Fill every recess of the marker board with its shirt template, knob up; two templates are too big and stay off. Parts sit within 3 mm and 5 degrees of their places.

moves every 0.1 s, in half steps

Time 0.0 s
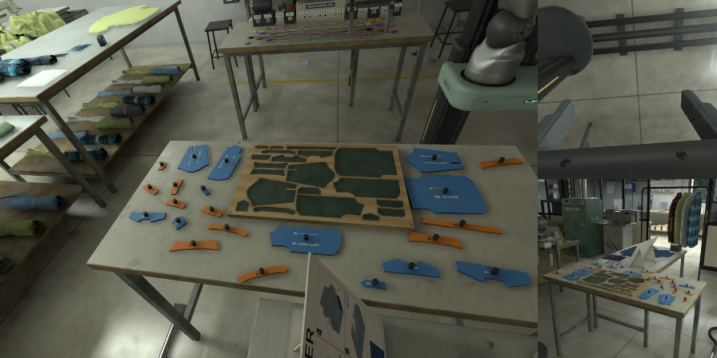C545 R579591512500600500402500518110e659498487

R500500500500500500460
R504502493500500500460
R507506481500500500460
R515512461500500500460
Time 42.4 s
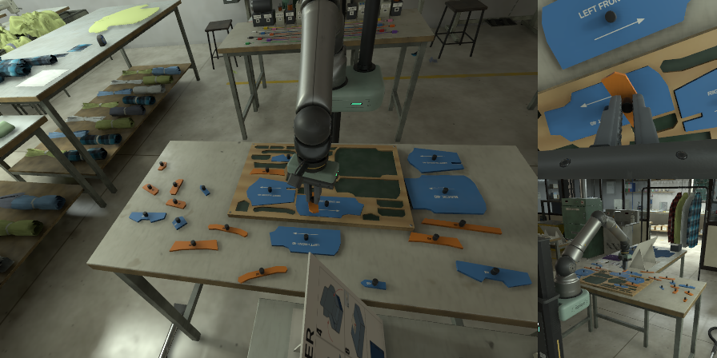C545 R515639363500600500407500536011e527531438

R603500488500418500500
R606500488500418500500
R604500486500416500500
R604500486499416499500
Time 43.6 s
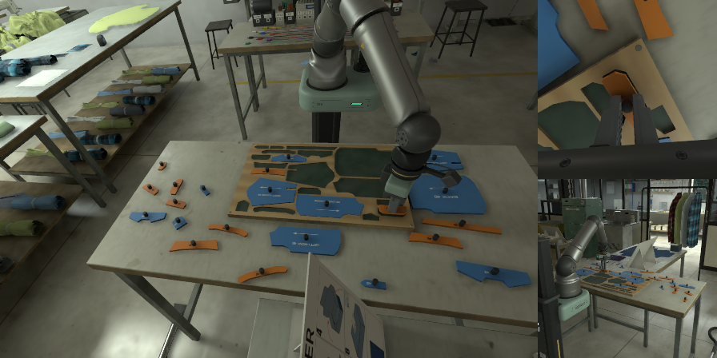C545 R562646357500600500442500419011e540539430

hold
hold
R500504500
R500510500
R499512501
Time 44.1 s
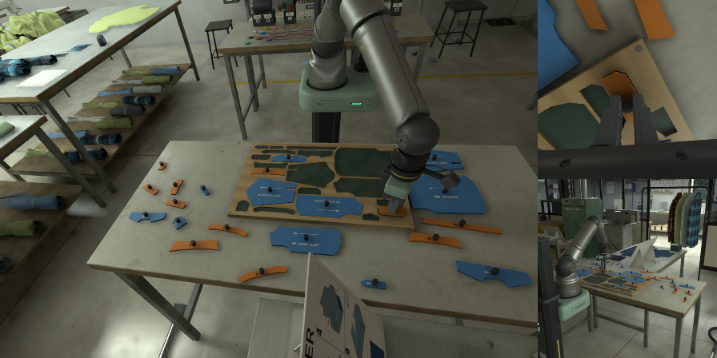C545 R562647357500600500442500419011e540540430

R499510501
R500506500
R500504500
R500502500
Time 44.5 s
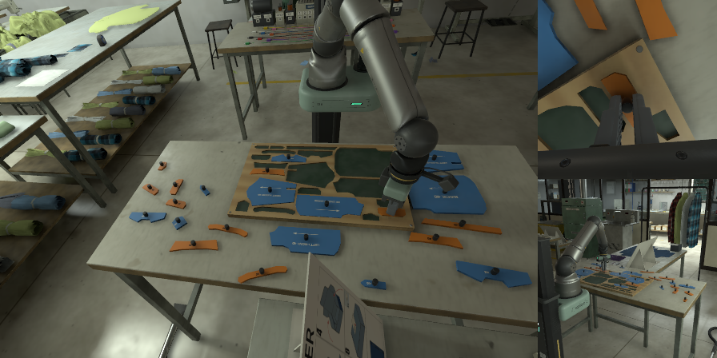C545 R562649357500600500442500419011e540540430

R500502500
hold
hold
R500502500500500500522
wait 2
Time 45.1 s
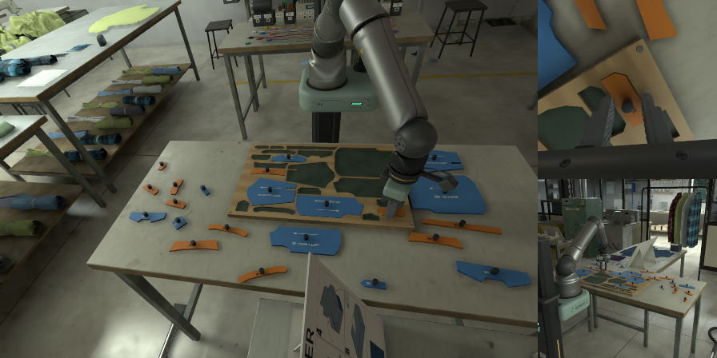C545 R562649357500600500442500419033e540540429

hold
R501494499
R503484497500502500500
R512472487500510500500
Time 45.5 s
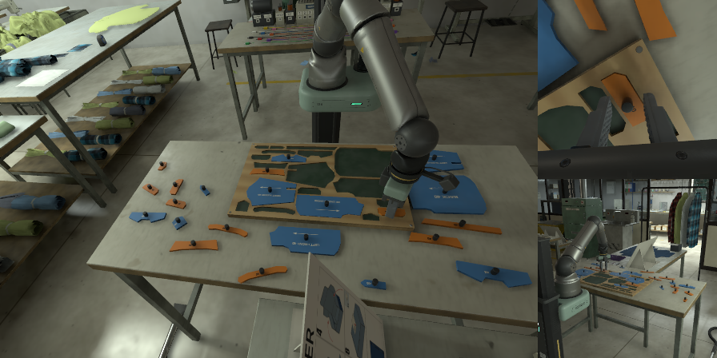C545 R562647357500600500441500419033e540540430

R528464471500520500500
R546470452500534500500
R559482435500548500500
R565498432500550500500
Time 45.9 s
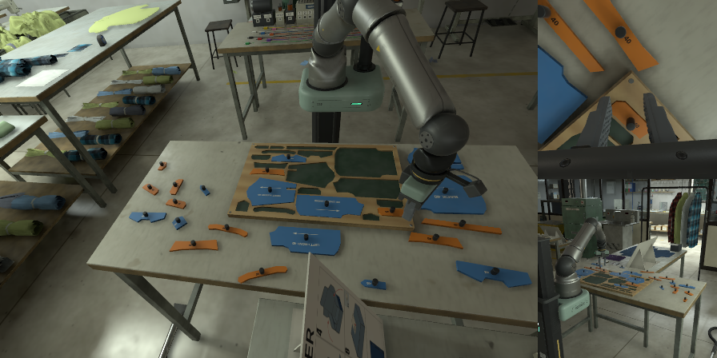C545 R572641347500600500423500436033e548546426

R557510441500544500500
R541516457500532500500
R525516474500518500500
R511510488499508501500
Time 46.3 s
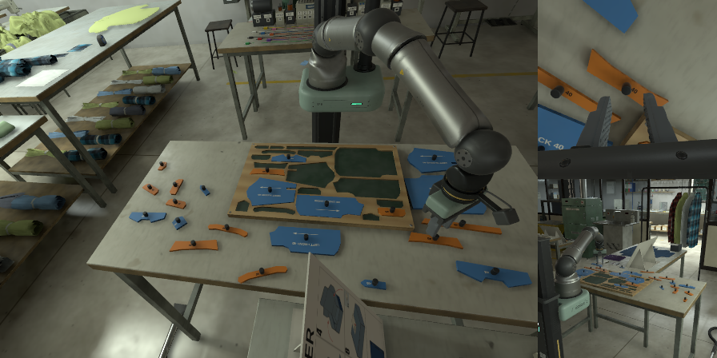C545 R581644337500600501410500457033e557561421

hold
R499500499499500499500
hold
hold
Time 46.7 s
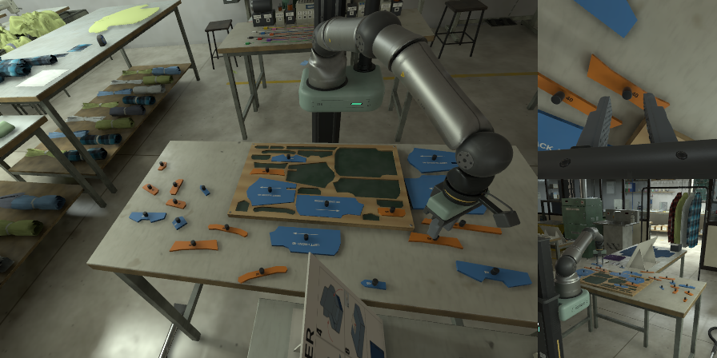C545 R581644337500600500409500458033e558562421

R500512500
R500524500
R500530500
R500528500
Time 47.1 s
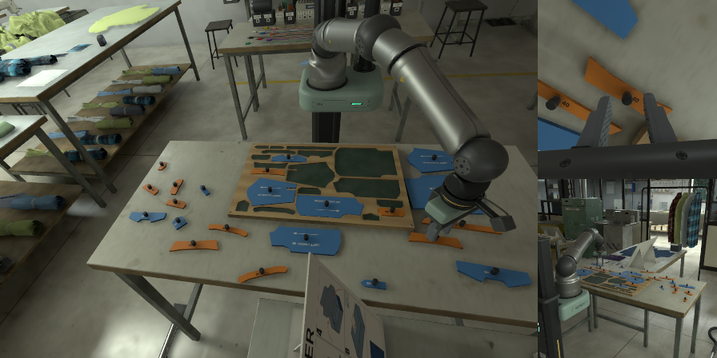C545 R581648337500600500409500458033e558563420

R500522500
R500512500
R500504500
hold
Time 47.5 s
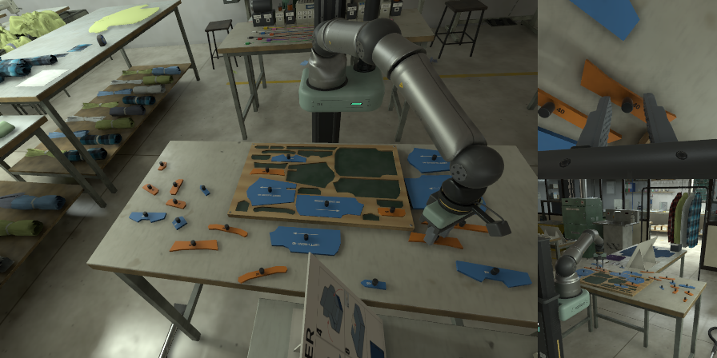C545 R581652337500600500409500458033e558565420

R500500500500500500467
hold
hold
hold
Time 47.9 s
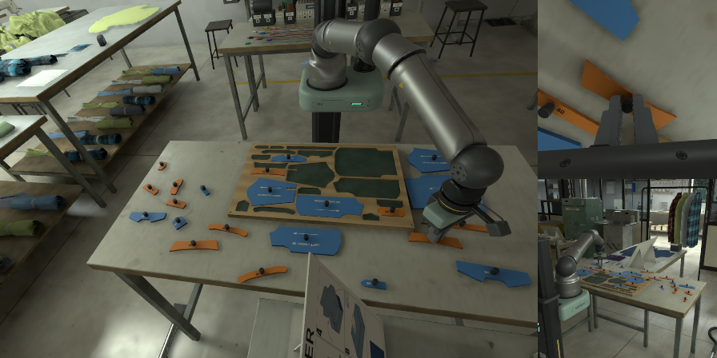C545 R581652337500600500409500458010e558565420

hold
hold
R500488500
R500472500
R497456503500502500500
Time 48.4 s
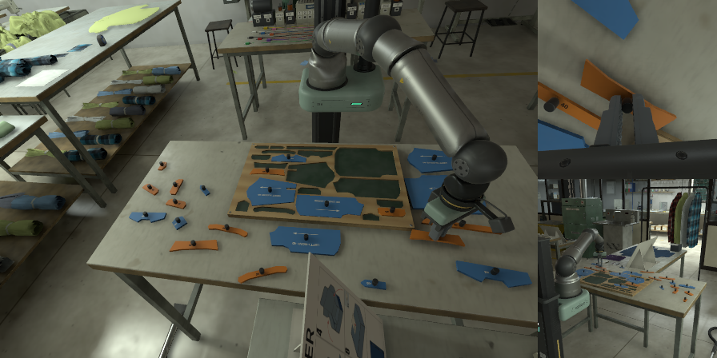C545 R581649337500600500409500458010e558564420

R492450506500508500500
R475456518500522500500
R458468532501538501500
R436482550500556500500e461420532
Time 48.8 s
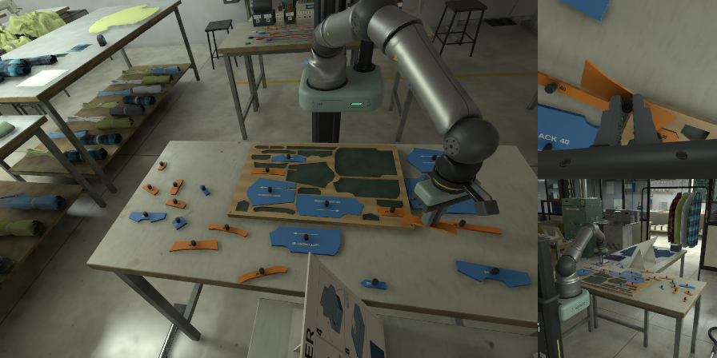C545 R575639342500600500402500479010e555552424

R420496564500572500500
R408500573501582499500
R406500576501586499500
R401498577500588500500
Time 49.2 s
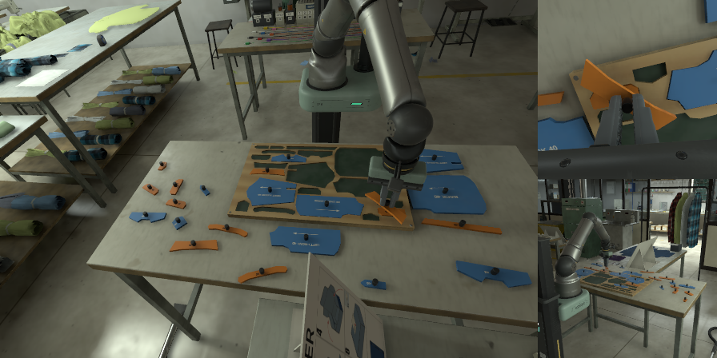C545 R557639356500600499406501533010e546534433

R401498577501586501500
R403500576503586500500
R403500576503588500500
R403500576500588500500
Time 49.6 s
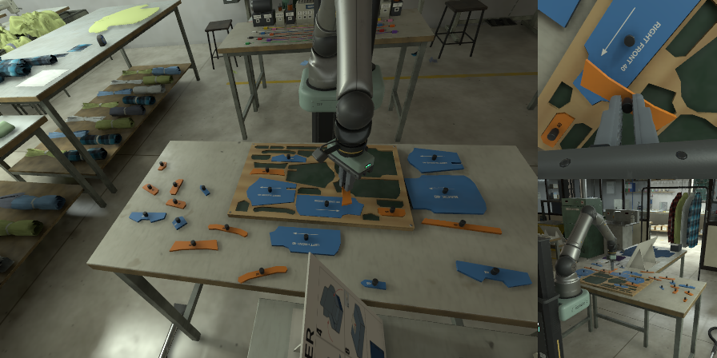C545 R532639375500600500454500589010e542524443

R403500576500586500500
R401500577501586501500
R403500576501586501500
R404498574500586500500
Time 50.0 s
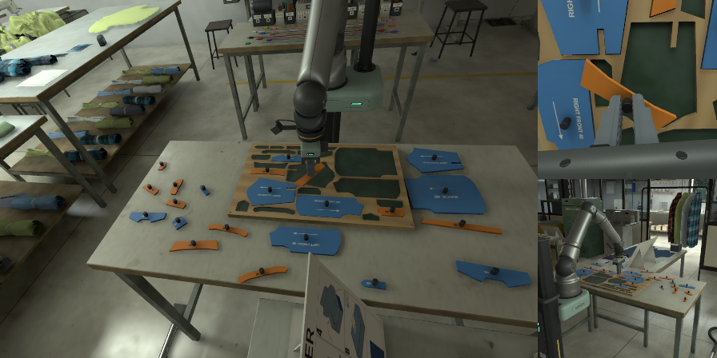C545 R511639391500600500519500598010e538517450

R403500576500586500500
R403500576501586501500
R407500572501582501500
R422504561500570500500
